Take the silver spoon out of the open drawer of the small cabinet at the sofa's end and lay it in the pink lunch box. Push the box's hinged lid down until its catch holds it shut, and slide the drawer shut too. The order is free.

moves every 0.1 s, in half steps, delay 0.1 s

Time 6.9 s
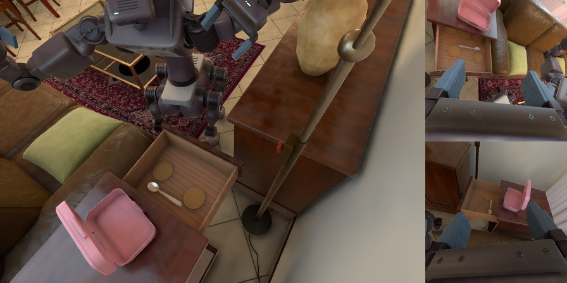C559 R344577377581533452466460415094e282642422 L496577364426552457434458562094e568586456

hold
L490496500503496500500e502498491
L473490498504492498500e504496477
L446494489510486500500e507494451
L420506478515482504500e507494420
L407528465520482514500e503488409
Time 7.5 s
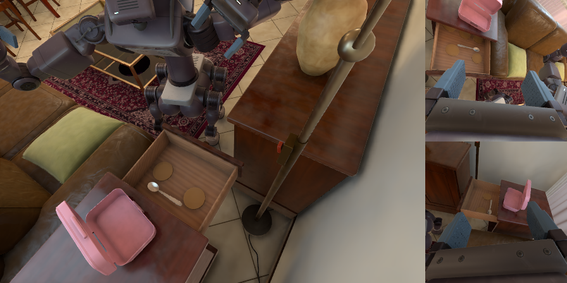C559 R344577377581533452466460415094e282642422 L486577362430554454429454553094e569585447

L408548457522484521500e498484412
L418564455525488526500
L426574454525494529500
L435578454527498530500
L443580456528502531500
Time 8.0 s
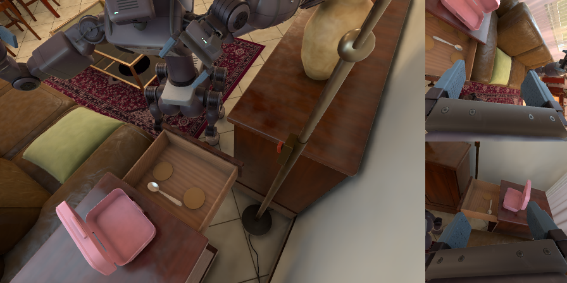C559 R343577377581533452466460415094e282642422 L465592351422548459438430535094e568583425

L451580459528504531500
L456582459528506529500
L458586457530508527500
L500498503500500500500
hold
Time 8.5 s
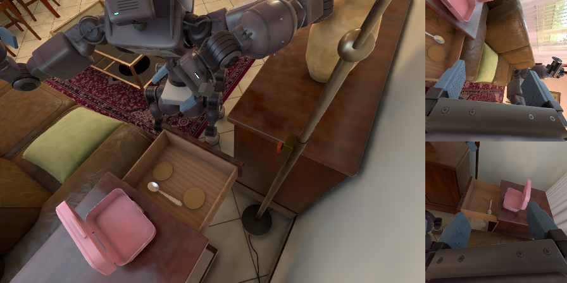C559 R344576377581533452466459415094e282642422 L460601347416542466448419528094e567586416

hold
L501502498
hold
R501504498501500498500
R504516485504500493500
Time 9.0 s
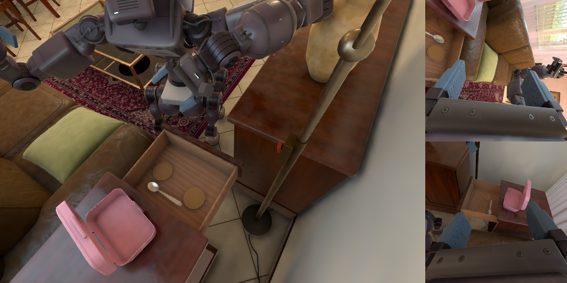C559 R344577377581533452466460415094e282642422 L459601347416542466448419527094e567586416

R508530475509500486500
R512546461514500477500
R515560450517498470500
R518566444518498468500
R516564443518500468500
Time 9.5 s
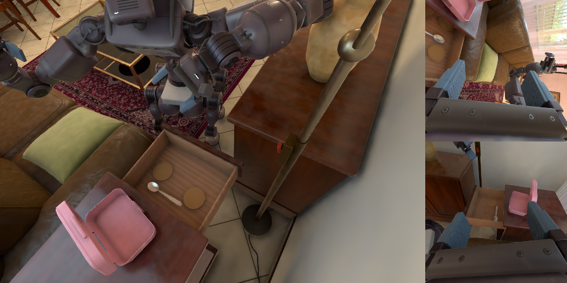C559 R347587368587523456461475411094e286652421 L459602347416542466448419527094e567586416

R516562446518500468500
R516564446518500468500
R515562447517498470500e549570497
R513554453515498473500
R511542462512500479500
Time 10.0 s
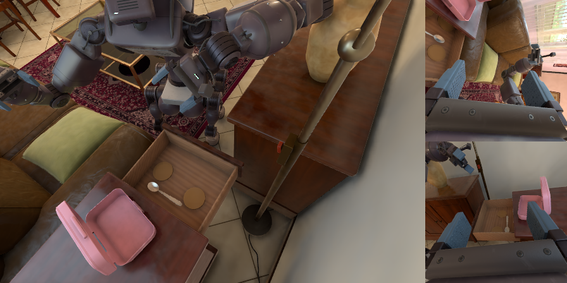C559 R351604354591504459459502409094e299673420 L459602347416542466448419527094e567586416

R506530474509500486500
R503514487504500493500
L500500500
hold
hold
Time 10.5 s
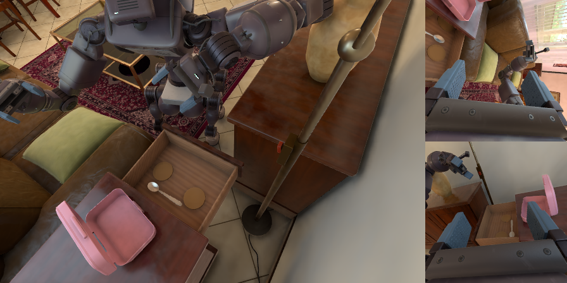C559 R352607350591500460460508409094e302677421 L459602347416542466448419527094e567586416

hold
hold
R500500500 Le495486506
Le492476509
Le490472512
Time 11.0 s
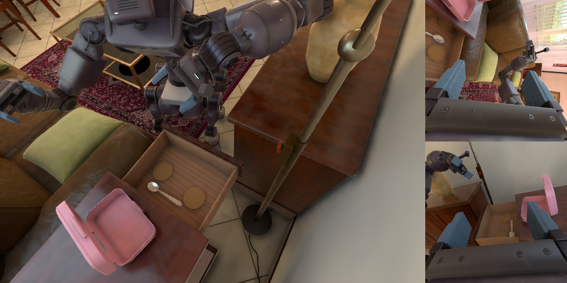C559 R352607350591500459460508409094e302677421 L459602347416542466448419527094e566584417

Le491474511
Le490474512
Le490472512
Le488472511
Le488472511
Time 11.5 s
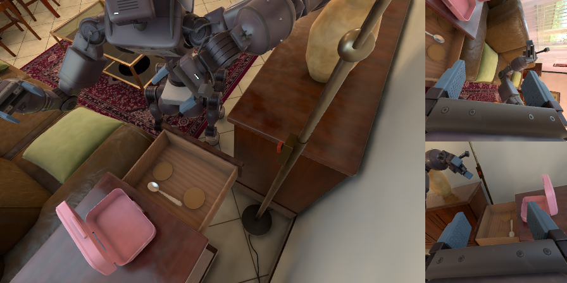C559 R352607350591500459460508409094e302677421 L459602347416542466448419527094e564577419

hold
hold
L500500500
hold
hold
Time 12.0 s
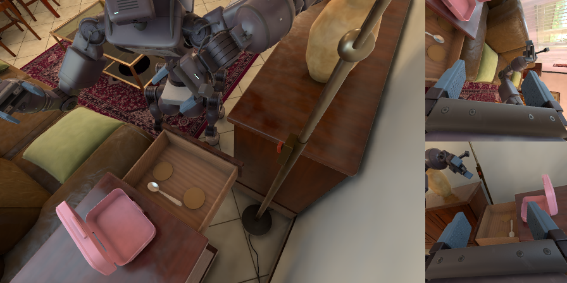C559 R352607350591500459460508409094e302677421 L460602347416542466448419527094e563575420

L488500490503506505500
L477502478504514511500
L465506463506518515500
L462508458508518515500
L459508456508518515500
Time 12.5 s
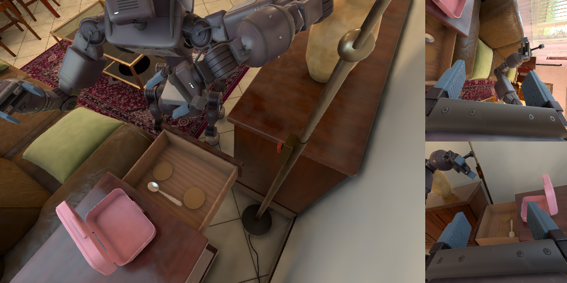C559 R352607350591500459460508409094e302677421 L453602341410536477458414529094e564588405

Re500502500 L455514447511516512500e480642380
L447520438512514510500e458628382
L437528432513510503500e439602389
L436544426515504497500
L439560426517498488500
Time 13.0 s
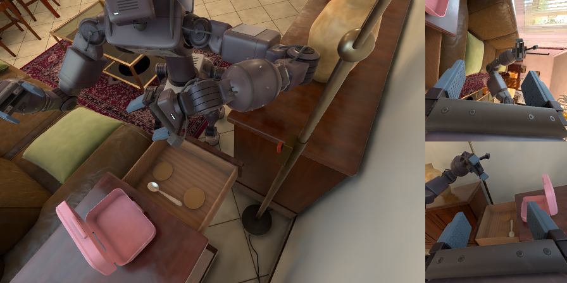C559 R352607350591500459460508409094e302677421 L440608325406533491466409523094e553617376

L445582431519490480500
L456592443517484473460
L473594457516478472460
L486590470514474470460
L494588479514472470460
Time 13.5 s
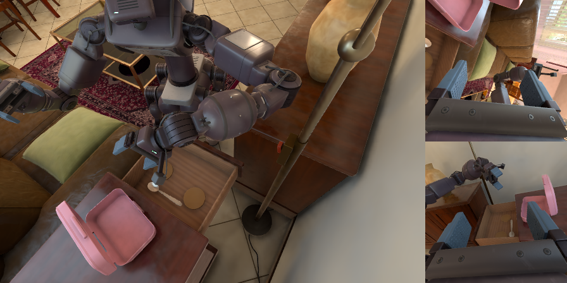C559 R352607350591500459460508409094e302677421 L430628313415551487448415506082e542621365

L497582487513474469462
L502578491511474471500
L505574494511472471500
L507570495513472472500
L506568499513472472500
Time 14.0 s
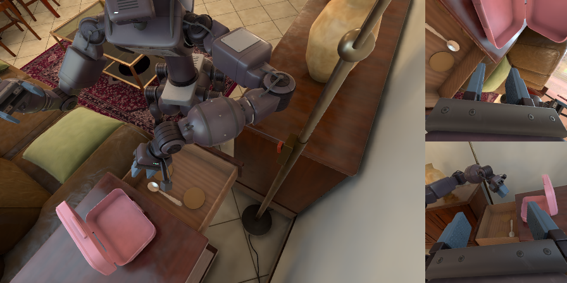C559 R352607350591500459460508409094e302677421 L430650310438574475428433480036e536620361

L506566499513472472500
L507564501511472471500e470502480
L509562502511472471500e468502479
L509560502510470472500
L509560502512470473500
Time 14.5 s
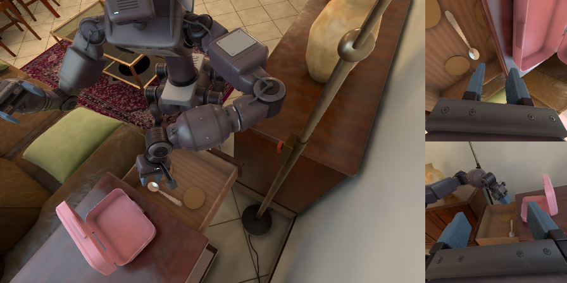C559 R352607350591500459460508409094e302677421 L431664310462588472422453458036e530621357

L509558502512470473500
L509556505512470473500
L509558505512470473500
L509558505512470473500
L509558505512470473500e453516482
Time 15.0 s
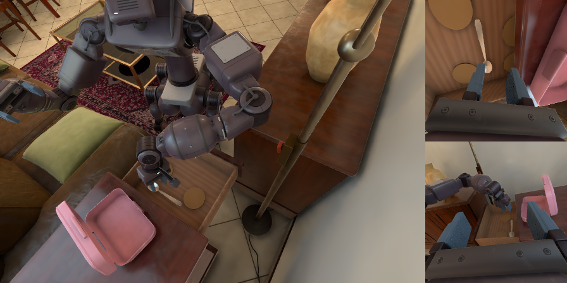C559 R352607350591500459460508409094e302677421 L434681311493597476430478432036e519627351

L509556505512470473500
L507558504510472475500
L506566505511474478500
L505570504507480482500
L503562503503486490500
